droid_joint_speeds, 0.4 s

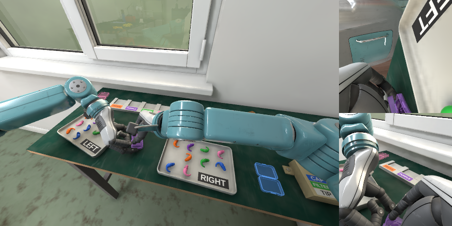R joints 106 7 -84 109 50 -60 95, 485 182 39, -24 52 -82, 91 42 0, 5, tips 14 32 125, 15 61 126, 7 43 74. L joints 88 68 -65 112 134 -77 -133, 481 189 13, 29 -63 -72, 91 42 -1, 29, tips 15 -15 124, 15 -76 125, 6 -43 66. Torso joints 47. Base. Camera 284 19 357, 72 17 -67, 23 -97 0

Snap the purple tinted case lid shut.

[-0.02, -0.01, -0.01, -0.01, -0.02, 0.00, 0.00, 0.95, 0.000, 0.000, 0.000, 0.000, 0.000, 0.000, 0.000, 0.000, 0.000, 0.00, 0.00, 0.00, 0.00, 0.00, 0.00, 0.00, 0.85, 0.000, 0.000, 0.000, 0.000, 0.000, 0.000, 0.000, 0.000, 0.000, 0.000, 0.000, 0.000, 0.000]
